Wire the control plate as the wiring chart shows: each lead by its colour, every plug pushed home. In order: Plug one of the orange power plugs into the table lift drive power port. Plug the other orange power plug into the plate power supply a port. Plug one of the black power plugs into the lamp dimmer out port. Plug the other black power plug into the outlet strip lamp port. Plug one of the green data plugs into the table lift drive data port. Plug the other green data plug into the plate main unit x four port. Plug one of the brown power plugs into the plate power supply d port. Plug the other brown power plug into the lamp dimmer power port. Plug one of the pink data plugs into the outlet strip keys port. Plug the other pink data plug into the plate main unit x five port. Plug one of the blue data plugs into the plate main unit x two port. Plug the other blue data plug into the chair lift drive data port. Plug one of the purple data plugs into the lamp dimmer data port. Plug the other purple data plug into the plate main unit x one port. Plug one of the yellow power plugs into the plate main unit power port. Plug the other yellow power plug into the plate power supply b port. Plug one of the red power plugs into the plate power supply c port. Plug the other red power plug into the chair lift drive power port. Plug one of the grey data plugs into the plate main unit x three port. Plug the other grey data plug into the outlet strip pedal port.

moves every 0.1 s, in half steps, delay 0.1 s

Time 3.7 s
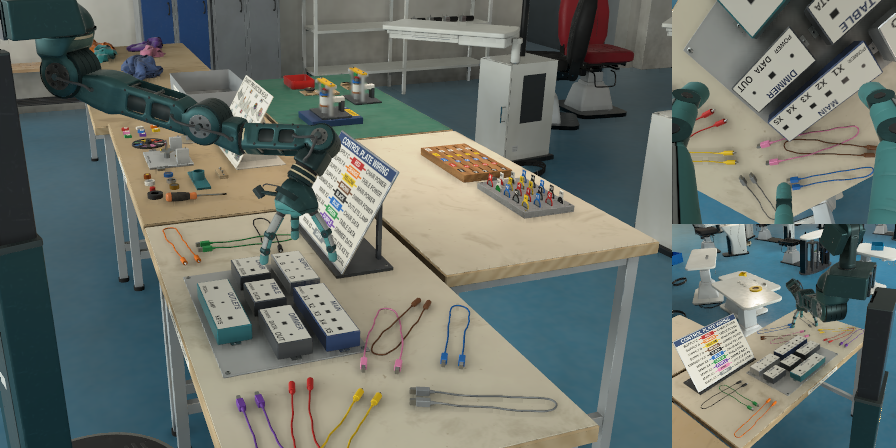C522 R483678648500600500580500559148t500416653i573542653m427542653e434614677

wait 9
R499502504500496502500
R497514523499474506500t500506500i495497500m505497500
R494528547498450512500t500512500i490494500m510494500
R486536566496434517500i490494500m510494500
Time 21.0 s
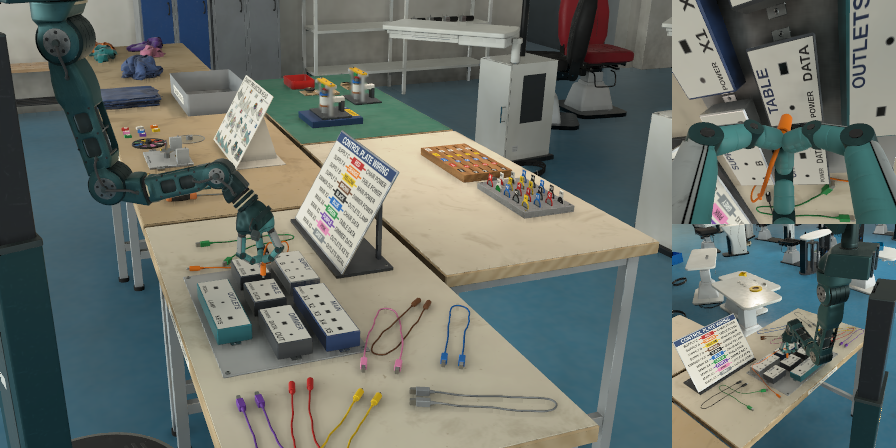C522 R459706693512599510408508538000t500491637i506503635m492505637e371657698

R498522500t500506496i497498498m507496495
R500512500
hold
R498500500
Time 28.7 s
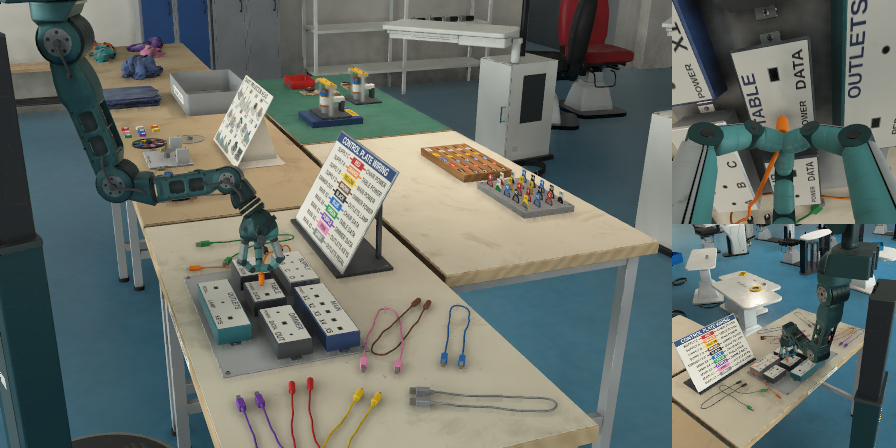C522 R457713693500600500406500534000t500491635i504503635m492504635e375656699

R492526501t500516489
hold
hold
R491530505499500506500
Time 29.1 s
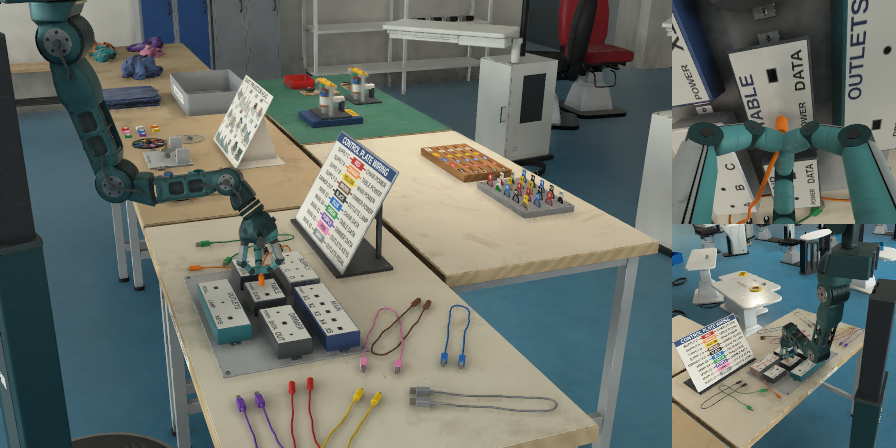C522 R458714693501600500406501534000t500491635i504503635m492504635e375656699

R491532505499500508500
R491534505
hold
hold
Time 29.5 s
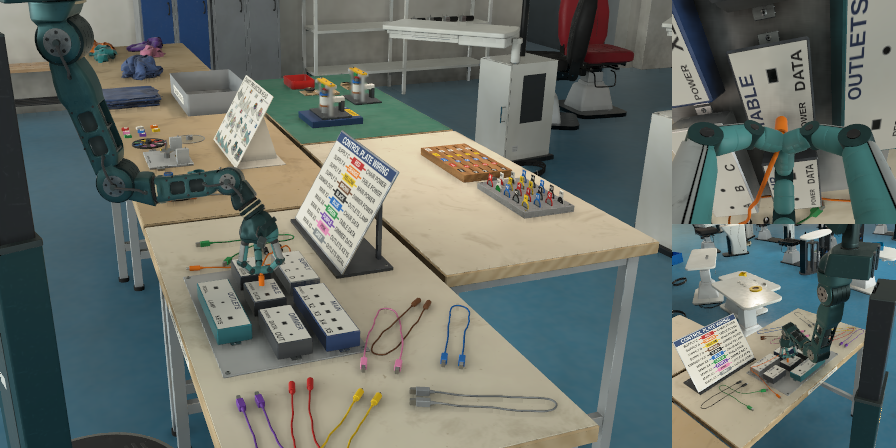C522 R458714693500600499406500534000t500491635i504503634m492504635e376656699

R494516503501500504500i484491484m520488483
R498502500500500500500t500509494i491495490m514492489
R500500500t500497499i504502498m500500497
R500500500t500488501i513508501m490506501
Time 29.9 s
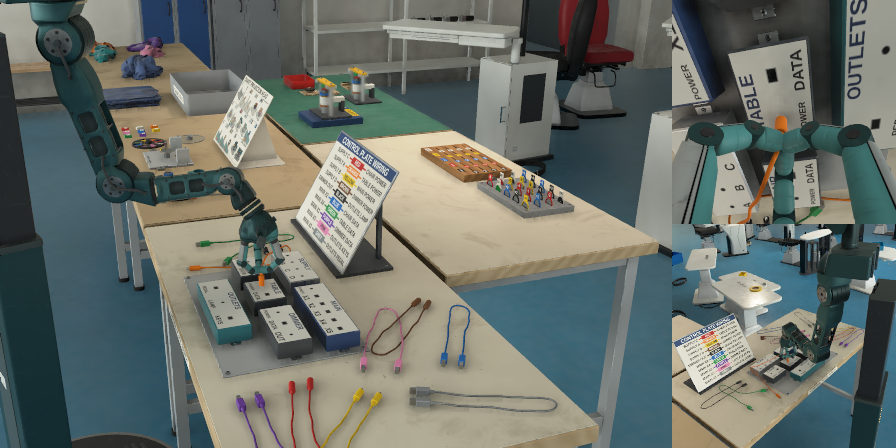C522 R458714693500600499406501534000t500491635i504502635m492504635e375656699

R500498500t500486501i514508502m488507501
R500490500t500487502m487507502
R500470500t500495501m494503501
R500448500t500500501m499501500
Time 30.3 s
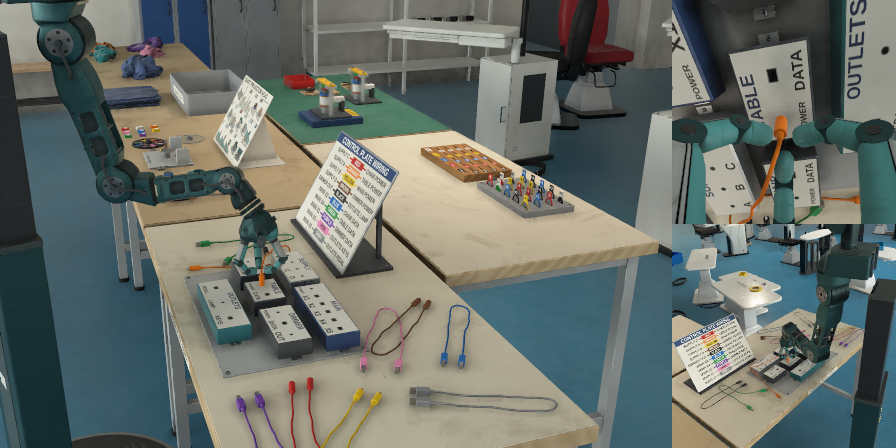C522 R458713693500600499406501534025t500478636i517510636m482510636e375656699

R500430500t500502500m501499500
R499426506
R491438537502498504500
R483458573505494507500
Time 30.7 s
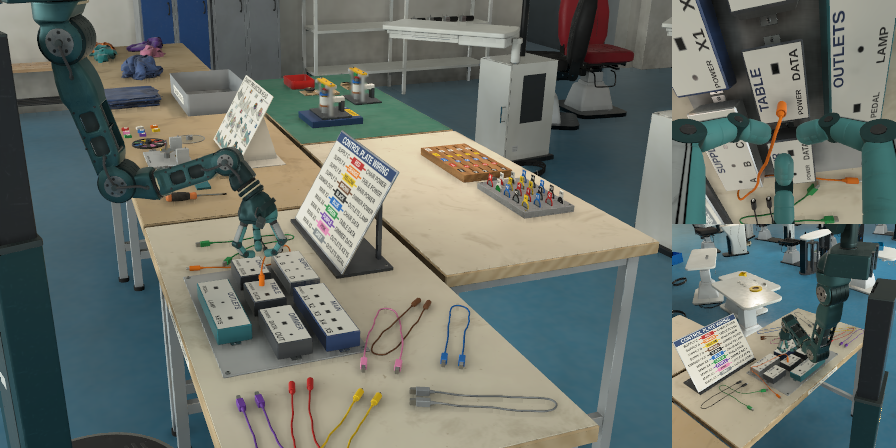C522 R458700693501600499406501534027t500478637i519511637m481511636e376656699

R475470602507492511500
R469472619507490511500
R463474626509490511500
R460476628509490511500
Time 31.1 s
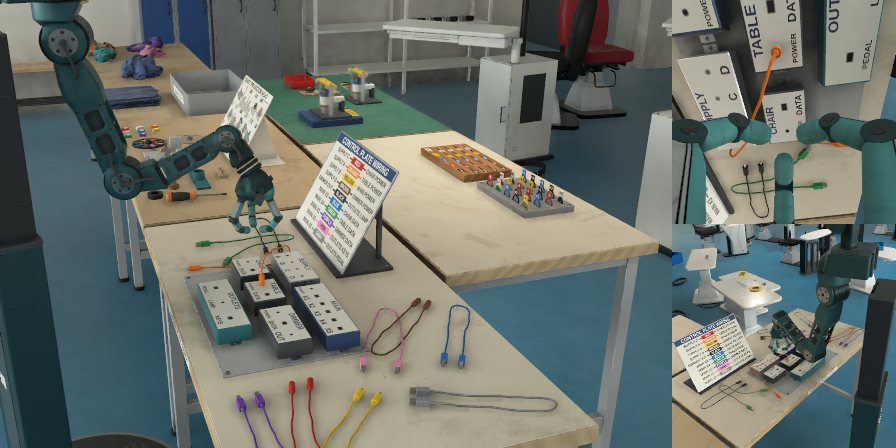C522 R452692712494600503404494529027t500478636i519511637m481511636e378655704

R458480628511490511500
R458480628511490511500
R458480626511490511500
R456480627509490509500
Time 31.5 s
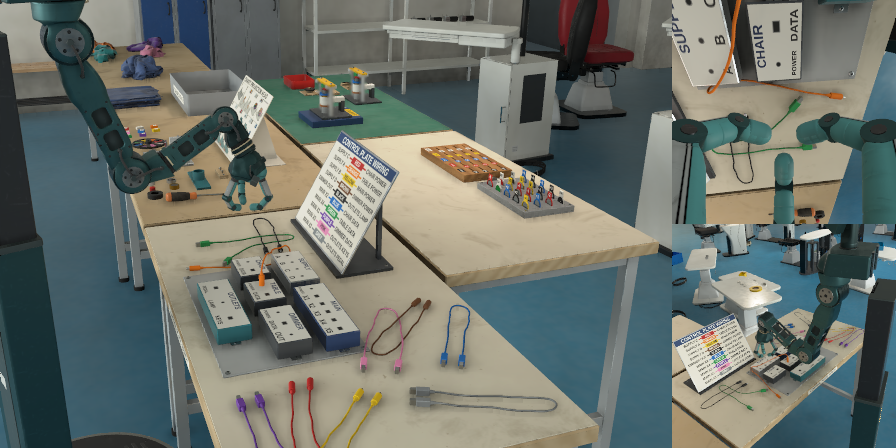C522 R443687739487599509403485521027t500478636i519511637m481511636e379654711

R453480625509490509500
R451478625509490509500
R449476623511492509500
R447476622511492507500
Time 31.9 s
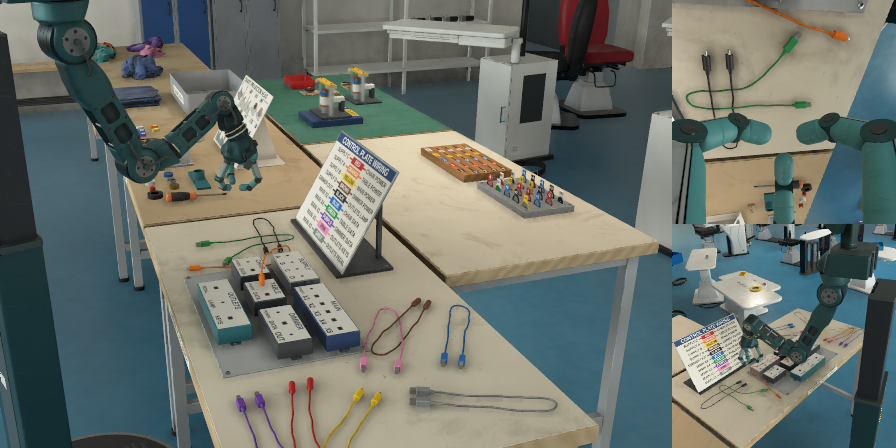C522 R433683766480597514403478513027t500478636i519511637m481511636e382651722

R446476618509492507500
R448476613509492507500
R454478599509494505500
R462482579508496503500
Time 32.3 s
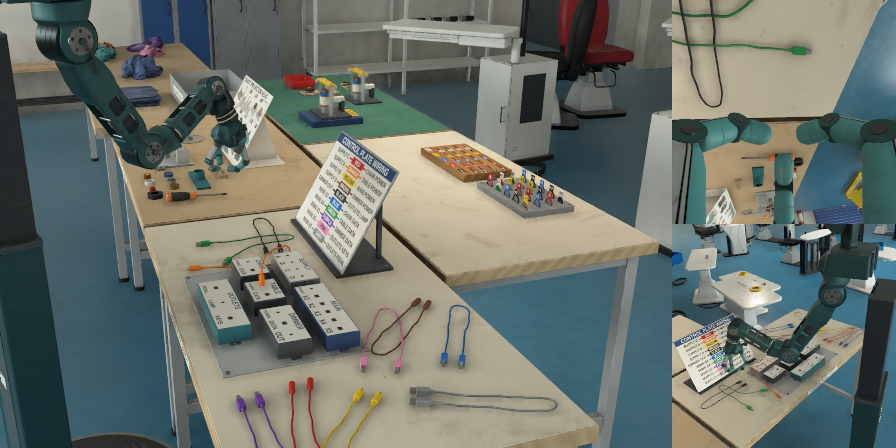C522 R422678791474595518404473506027t500478636i519511637m481511636e382646734

R478488545
hold
hold
hold
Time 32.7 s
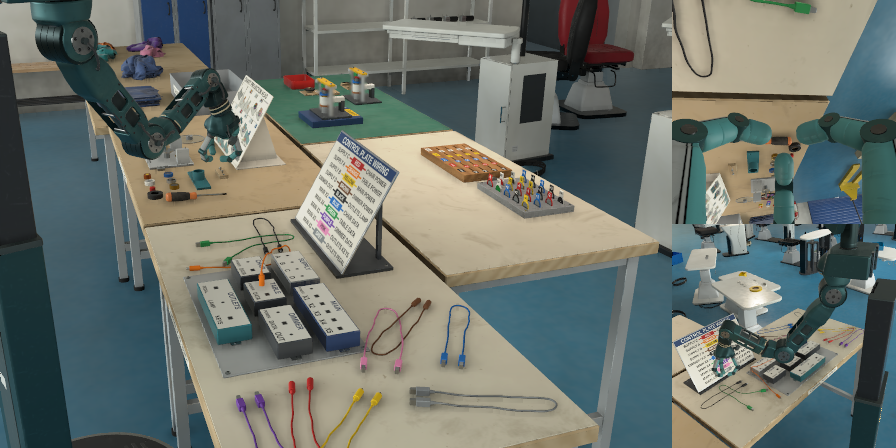C522 R416675802473594521404472503027t500478636i519511637m481511636e382643740

R502502500500498500500
B500500499
R500500500 B498500493
B493500481
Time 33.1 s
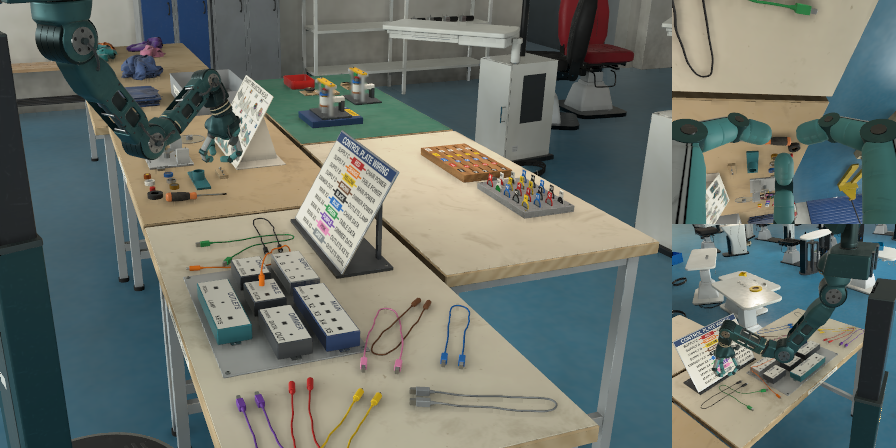C522 R416675802473594521404472502027t500478636i519511637m481511636e382643740

B488500466
R499498494 B484501453
B480501442
B476501434
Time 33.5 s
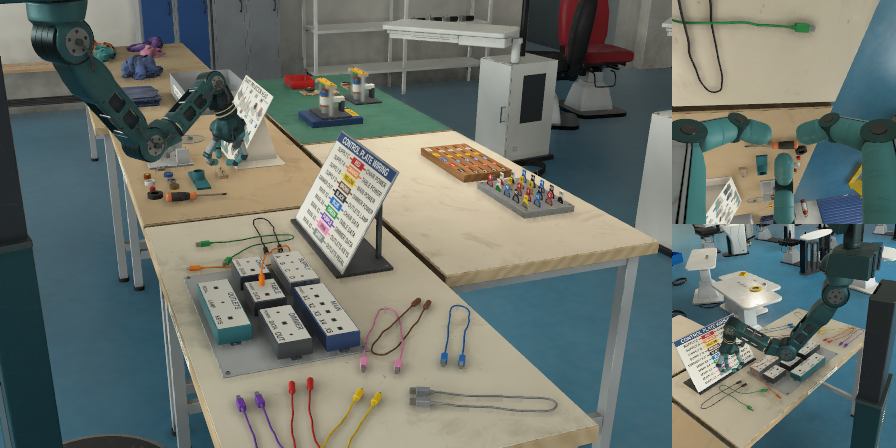C522 R423675793474594523405472510027t500478636i519511637m481511636e383643734

R500500500500502500500 B474502428
R500500500 B473502423
B473502423
B474502426
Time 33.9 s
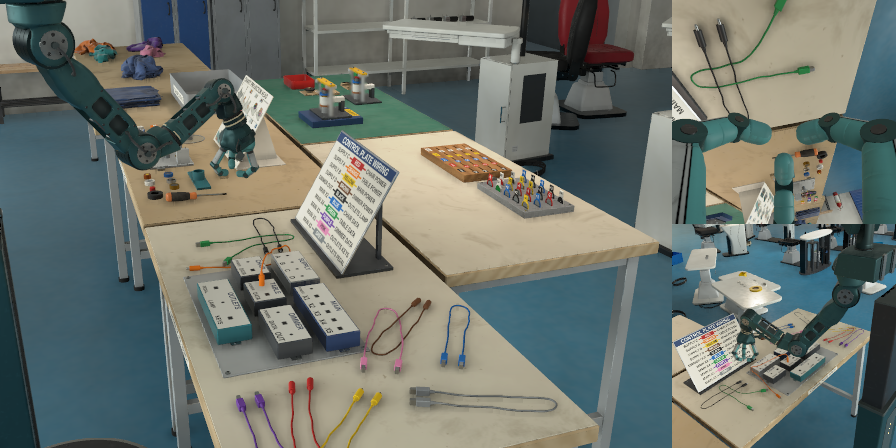C522 R434675767480594528409471531027t500478636i519511637m481511636e382643718

B476502429
B478502436
R500500502 B481501446
B484501458
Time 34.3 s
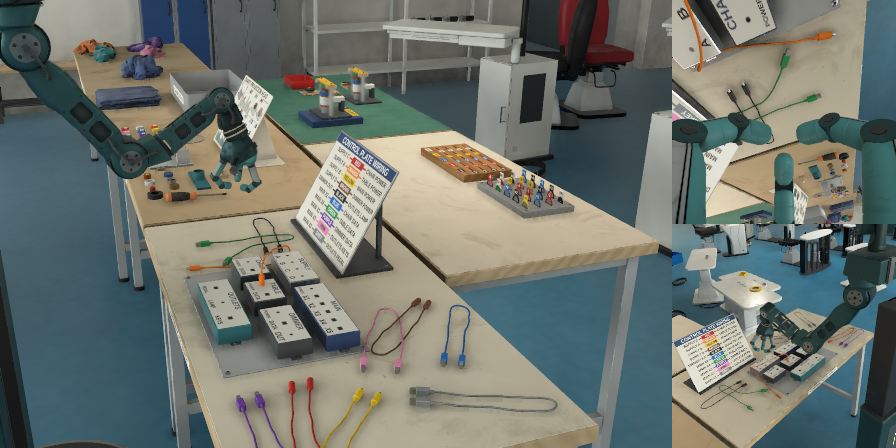C522 R439675740486594532418471549027t500478636i519511637m481511636e379643703

B489501470
R501502504 B494500483
B502500492
R502502504500498500500 B514500489
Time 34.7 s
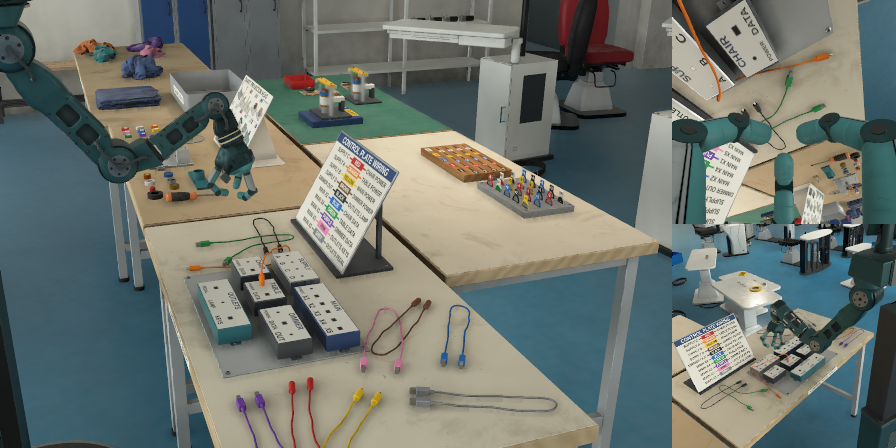C522 R439675727490594533423472557027t500478636i519511637m481511636e376643696

B528500478
R508504499 B541499464
B552498455
R511504495 B559497449
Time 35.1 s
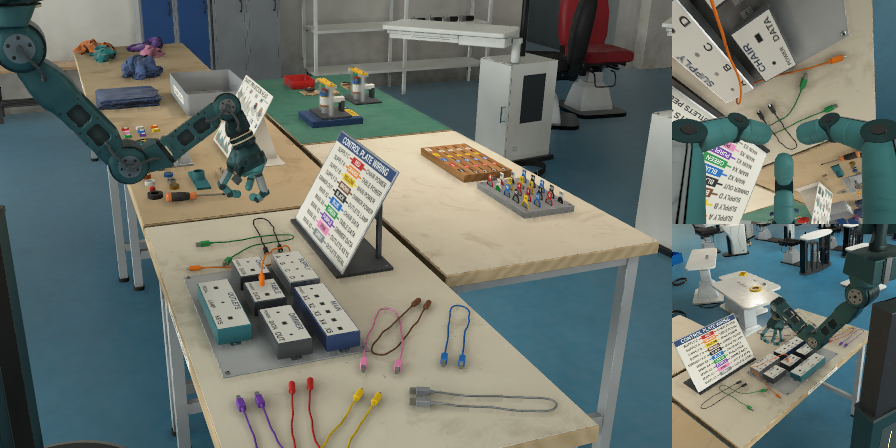C522 R451674722492594533425472560027t500478636i519511637m481511636e387643693

B562497449
B562497450
R496498499 B557498454
B548498460
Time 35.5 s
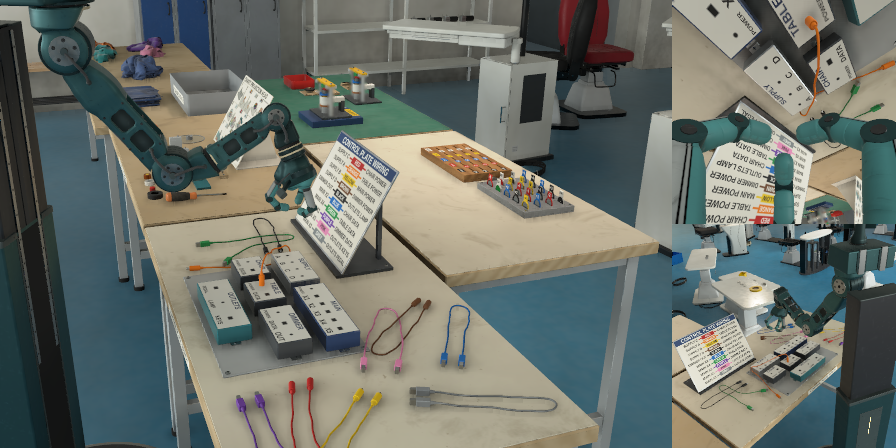C522 R483675699496594534435471570027t500478636i519511637m481511636e414643681

B536499470
B522499482
R491496505
hold
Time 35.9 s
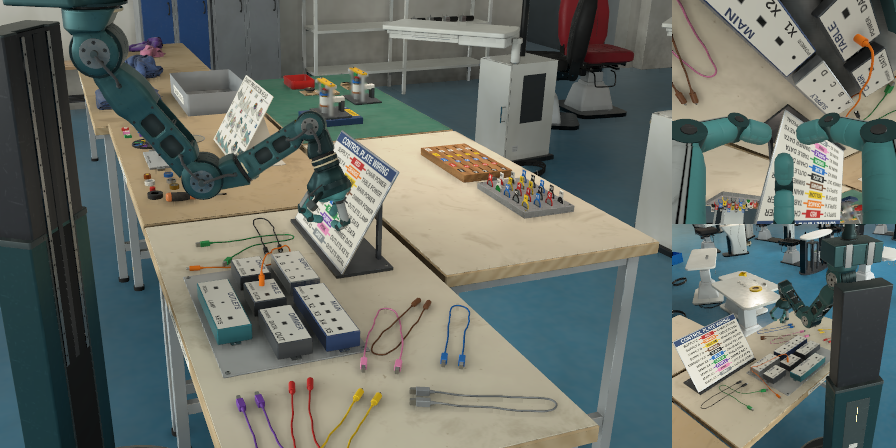C522 R501676682499594535442471576027t500478636i519511637m481511636e430643671

hold
hold
hold
R508504497
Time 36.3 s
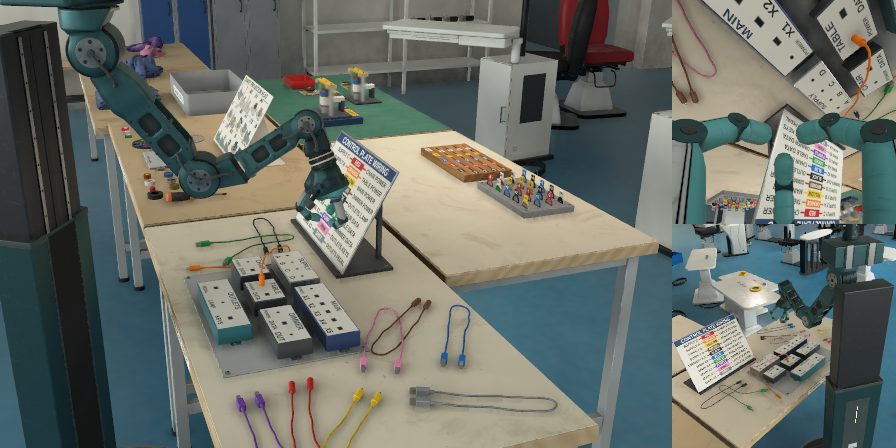C522 R499675683500594534442472576027t500478636i519511637m481511636e430643671

hold
hold
hold
R482510520499498504500
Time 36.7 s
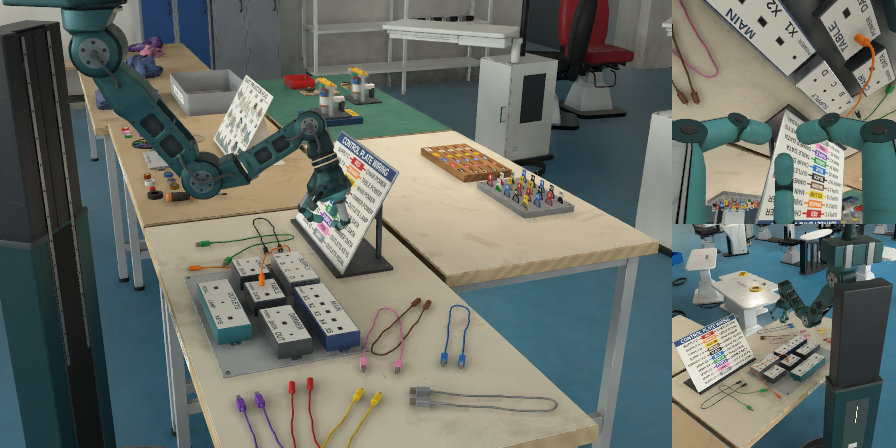C522 R500675683499594535442471576027t500478636i519511637m481511636e430643671

R469526542495496511500
R453540562492496515500
R441546578492494517500
R427550590490492517500
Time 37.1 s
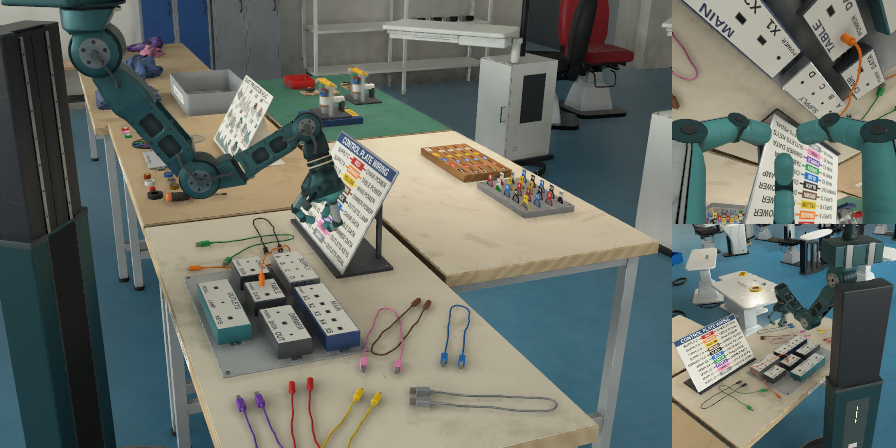C522 R494680690493595532442470576027t500478636i519511637m481511636e427645675

R415552595488492518500
R411554596488492520500
R409554594488490520500
R409552592488490518500
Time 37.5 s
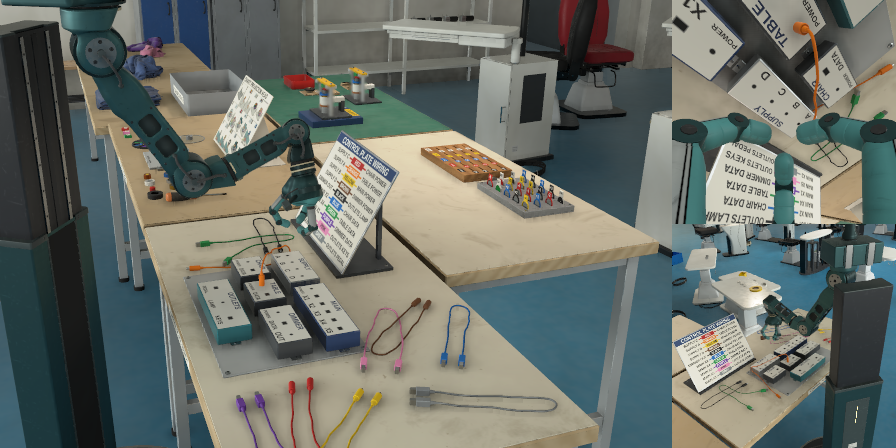C522 R476691709479595523442469575027t500478636i519511637m481511636e420647684

R403552591488490518500
R398550587488490516500
R396548584488490516500
R391546578488490516500
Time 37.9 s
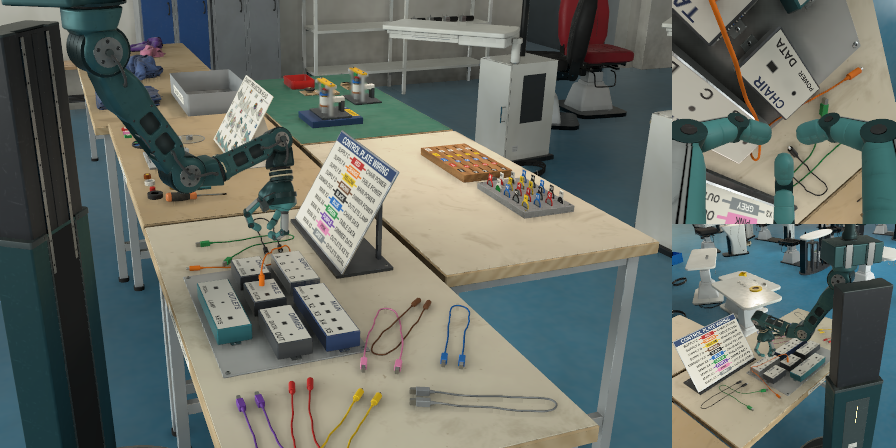C522 R456702728466593512440469574027t500478636i519511637m481511636e413648693

R388544573488490516500
R383542561488492514500
R379542548486494514500
R387546516484498516500
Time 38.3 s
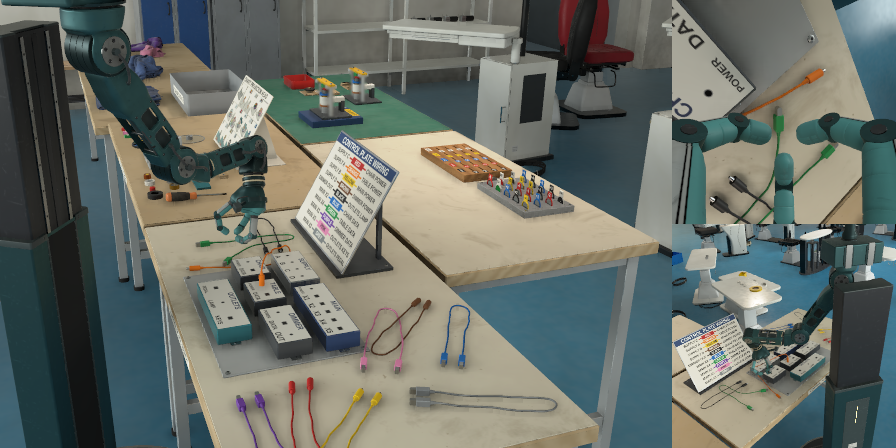C522 R432711743456590500438470572027t500478636i519511637m481511636e407646703

R406548488484506516500
R439548463488512516500
R468542456492514513500
R490526469
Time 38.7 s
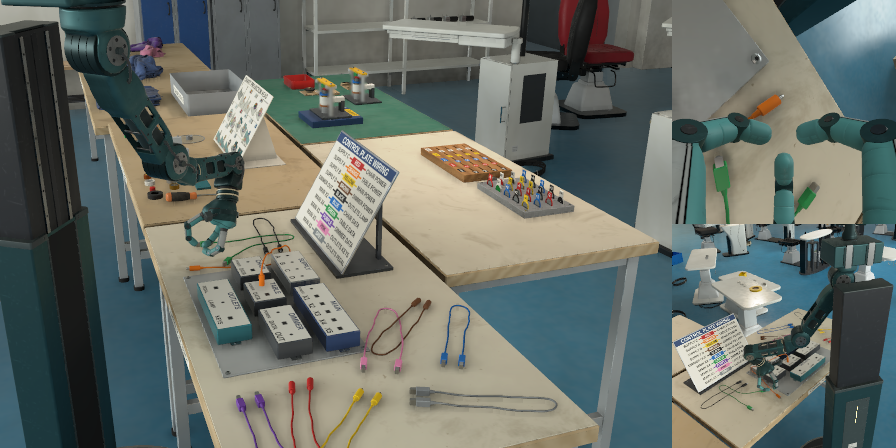C522 R411721742446584491443472577027t500478636i519511637m481511636e402646706

R498510488498504502500
hold
hold
hold
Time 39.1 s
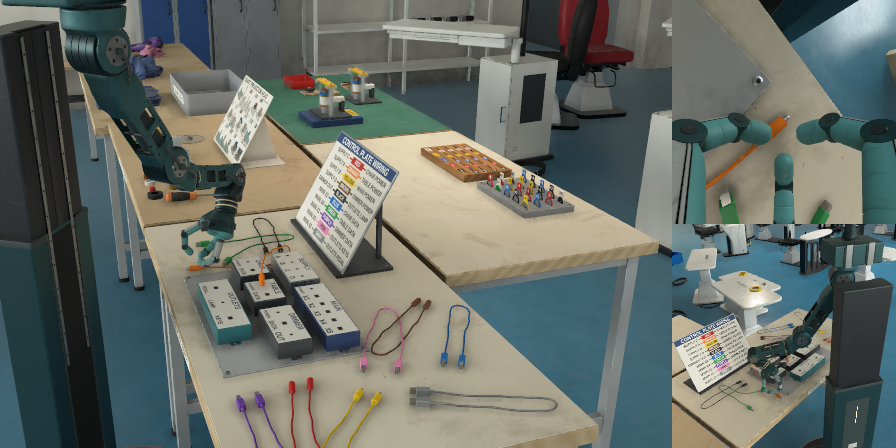C522 R410725738443582492448472580027t500478636i519511637m481511636e403647704

hold
R504514499502500500500
R506528499
R504530499
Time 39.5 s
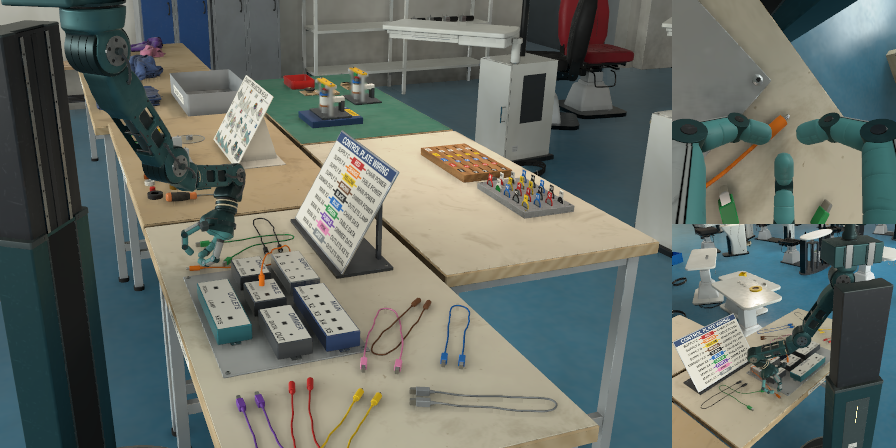C522 R410725738443582492448471580027t500478636i519511637m481511636e403647704

R502524500
R500520500
R500516500t500502500i497499500m502499500
R500514502t500504501i496497500m504498500
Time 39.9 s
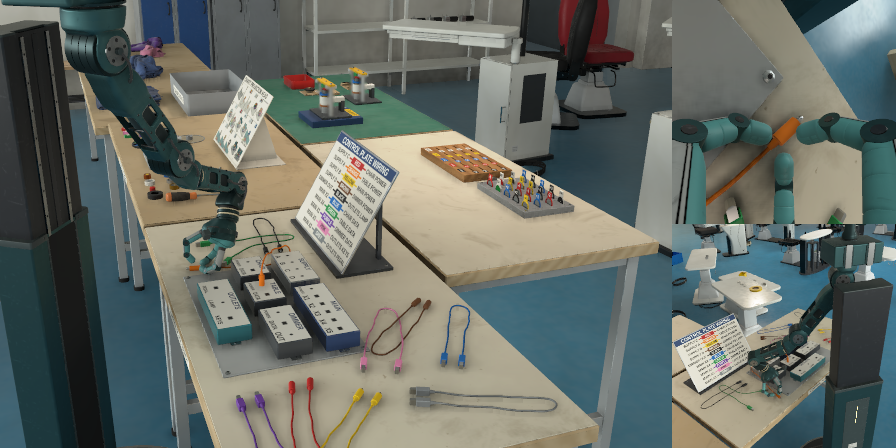C522 R411730738443582492448471580026t500479636i519511637m481511636e405644708

R498514502
Rt500503502i495497500m504498500
Rt500503501i495497500m504498500
Rt500503501m504498500
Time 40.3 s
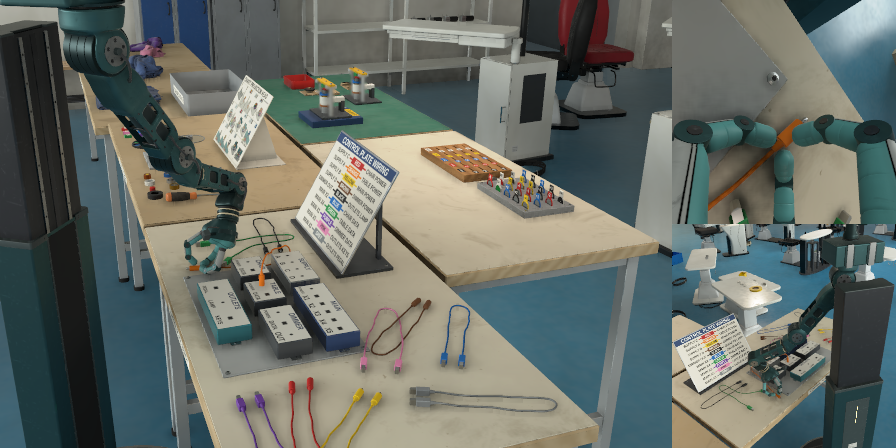C522 R411731737444583491448473581018t500484635i515508637m485509636e406643709

Rt500503501i495497499m504498500
Rt500503502i495497500m504498500
Rt500503502i499500500m504498500
Rt500499501m501500500
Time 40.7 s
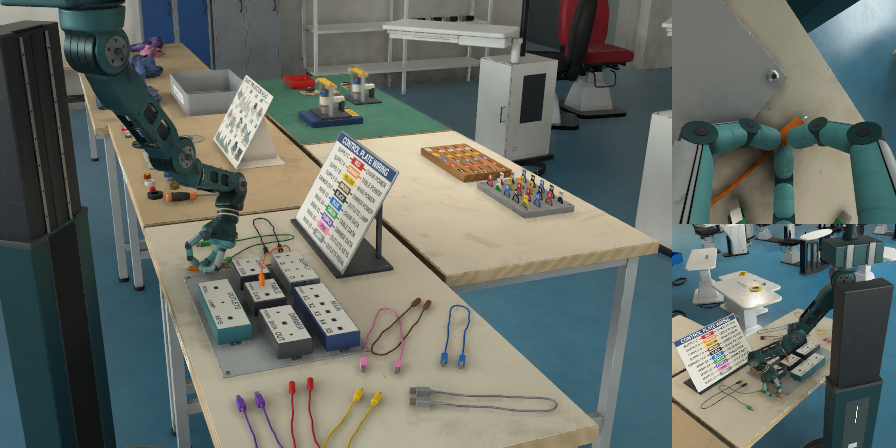C522 R411731737444583491447473581009t500488635i510506637m488507637e406643709

Rt500501499i496498497m504498497
Rt500501498i495497497m505497496
hold
Ri498499499
